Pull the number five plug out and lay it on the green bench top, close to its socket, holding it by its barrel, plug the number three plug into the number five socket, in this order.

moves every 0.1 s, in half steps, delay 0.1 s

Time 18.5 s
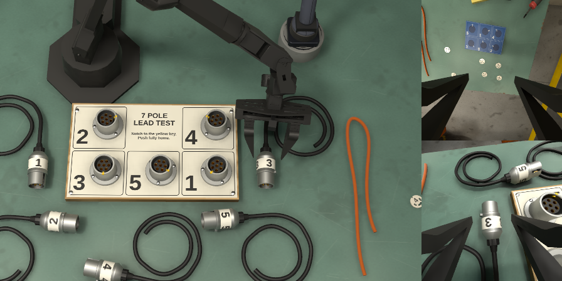C567 R541835384498576435400495497056 L681784363500600501600500501066

hold
hold
R504494500
R504514498500498496500
R504534496502498498500
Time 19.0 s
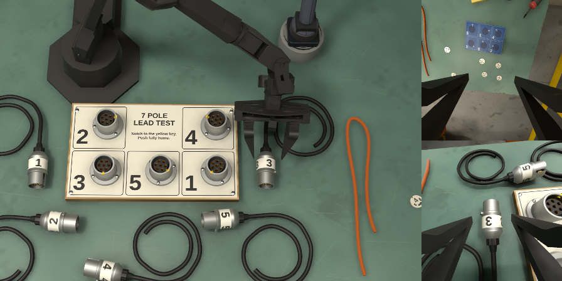C567 R542836384500576435400496494056 L681784363500600501600500501066

R503550494
R501554494502500498500
R502550496502500498500
R502536500
R502524500
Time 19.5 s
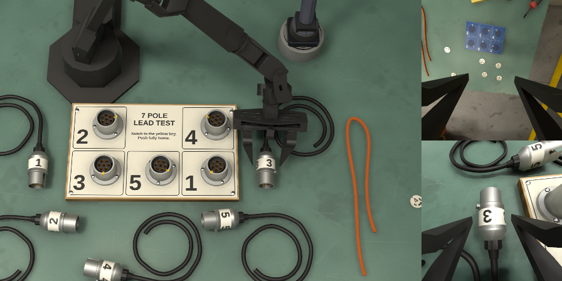C567 R542846384501577436400496494056 L681784363500600501600500501066

hold
hold
R504498500
R504496500498498498460
R504496500500498498460
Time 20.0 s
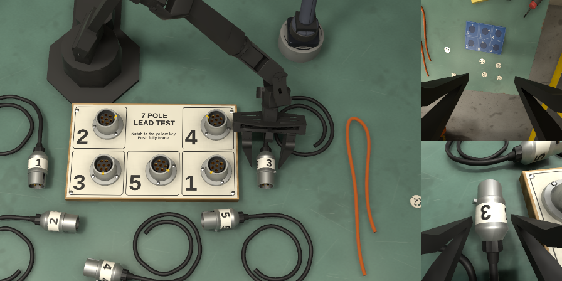C567 R542848384500577436400496494056 L681784363500600501600500501066

R504496500500498498460
R504494500500498498460
R502494500500500498490
R502494500500500498490
R502494500500500498490
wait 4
R508466497497500494500
R511438495497502490500
R512410497496508482500
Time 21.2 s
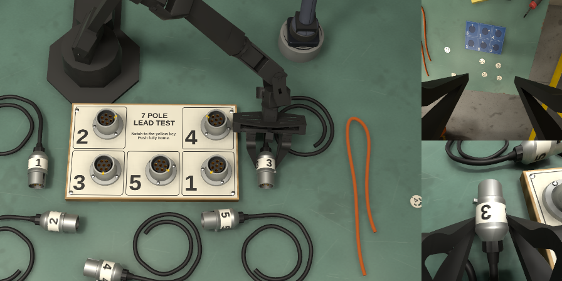C567 R542849384501577436400495494039 L681784363500600501600500501066

R514386498495518472500
R512384499493534460500
R508390499492548451500
R504398498492556445500
R500404496491560441500
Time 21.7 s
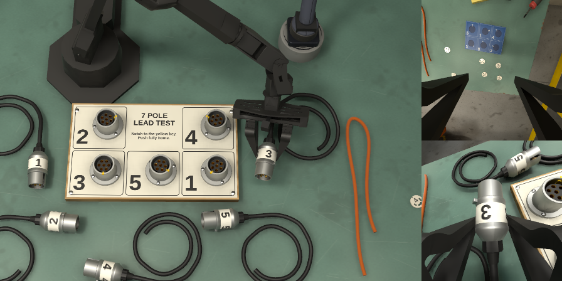C567 R541835384500576435402513514039 L681784363500600501600500501066

R489412495491560441500
R479420494489560441500
R469428494489558443500
R459436493489558443500
R457440491489556441500
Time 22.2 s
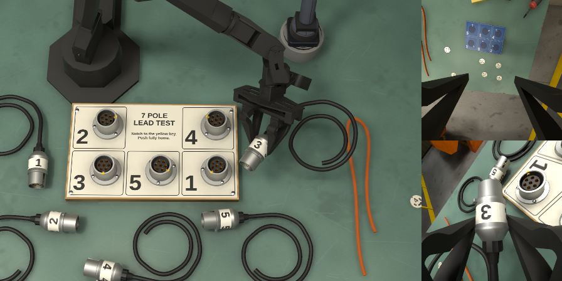C567 R536824383498572431431549553039 L681784363500600501600500501066

R454440487489558441500
R452440485489558441500
R452442485487558441500
R448446488487556439500
R442454489487554439500
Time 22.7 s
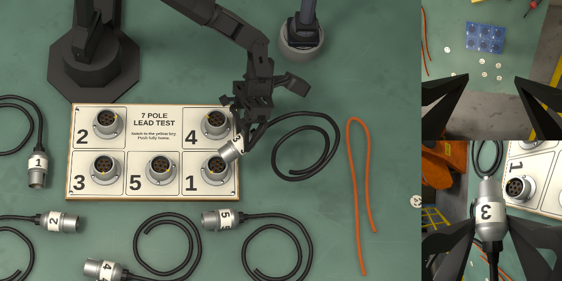C567 R527818382496569428482571568039 L681784363500600501600500501066

R434462488487554439500
R430468484487554437500
R425472482487552437500
R423474483487552437500
R419476481487550439500
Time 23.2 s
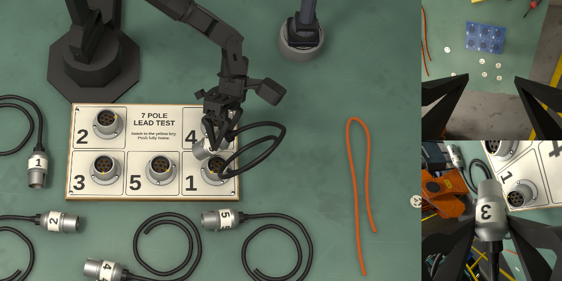C567 R514816380495566425533572561039 L681784363500600501600500501066

R417478481487550439500
R416480484485550439500
R416480484485550439500
R422484487485550439500
R432488486485548439500
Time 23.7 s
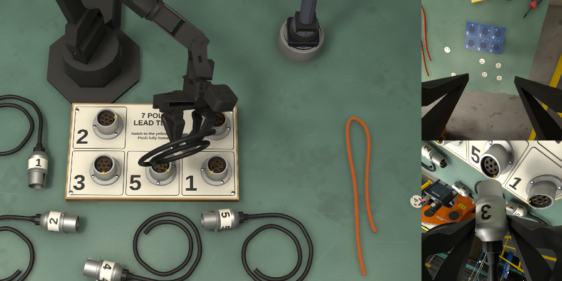C567 R496815377492563422582548531039 L681784363500600501600500501066

R446496488485548439500
R461502490485546441500
R473508493486540447500
R481514494487532457500
R487514493491522471500
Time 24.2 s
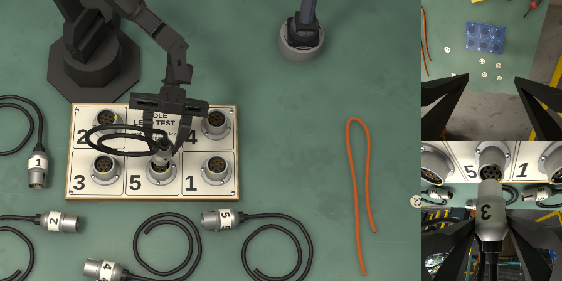C567 R488817376490560421599515499039 L681784363500600501600500501066

R493512493494510485500
R497508494
R500502496498500498500
R502498496
hold
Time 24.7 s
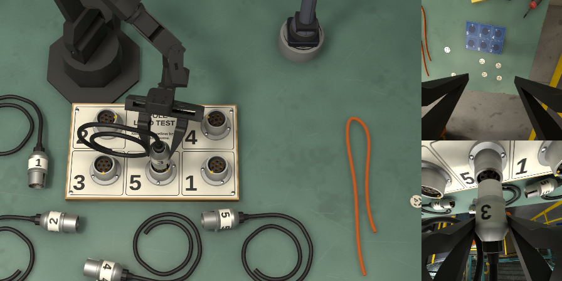C567 R486820376490559420599505491039 L681784363500600501600500501066

hold
hold
R502496496496498502500
R502500496
R502508498494498503500
R502516498
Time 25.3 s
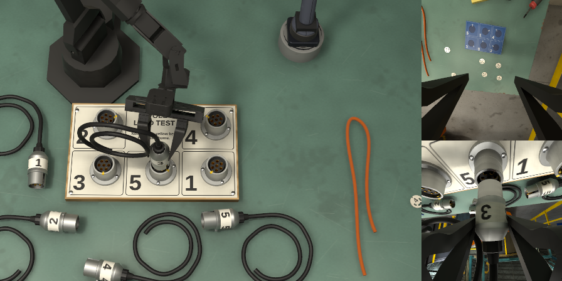C567 R486821376490559420599505491039 L681784363500600501600500501066

R504522500496496502500
R504524500
R504524500
R500526498
R500528500
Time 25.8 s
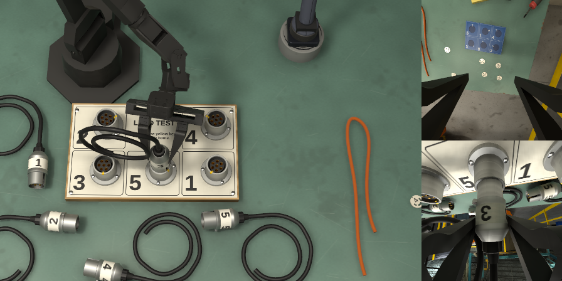C567 R486825376490557419599506492039 L681784363500600501600500501066

R500514498
R500508498
hold
hold
hold
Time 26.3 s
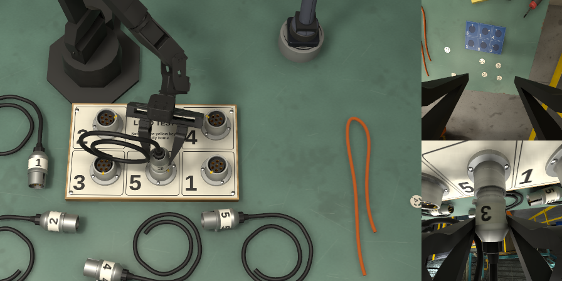C567 R487827376490557418600506492039 L681784363500600501600500501066

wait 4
R495514507506502501500
R493524513510502503500
R510534521513496509500
R519542528516492514500
R478546521515504506500
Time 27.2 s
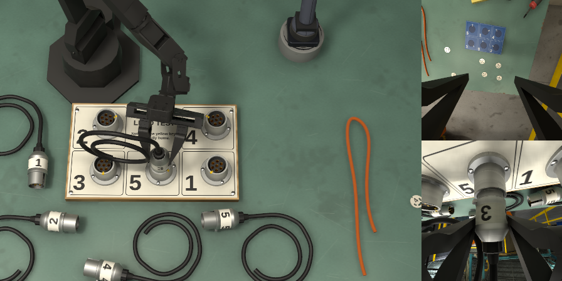C567 R487828376489558419599507492039 L681784363500600501600500501066

R442550517513516494500
R472544521514506500500
R509536525514492513500
R476542519515504510500
R443550515514516502500
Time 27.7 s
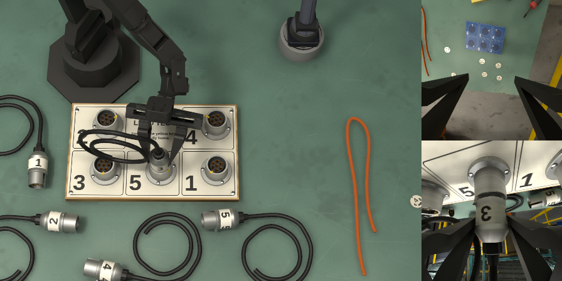C567 R487829376490559420599506492040 L681784363500600501600500501066

R478544517513506505500
R516536520514492515500
R484542514513504511500
R447550510514516500500
R478544517512506503500
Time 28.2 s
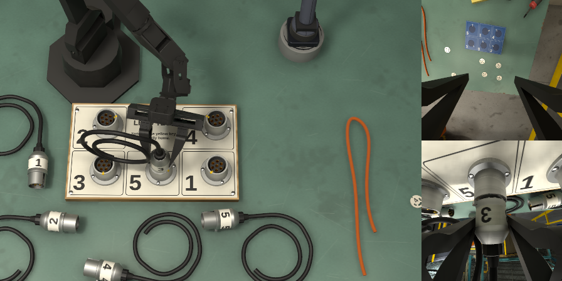C567 R487830376489559420599507492040 L681784363500600501600500501066

R517536522512490515500
R504534520512494515500
R482538518513502509500
R474538517512506501500
hold
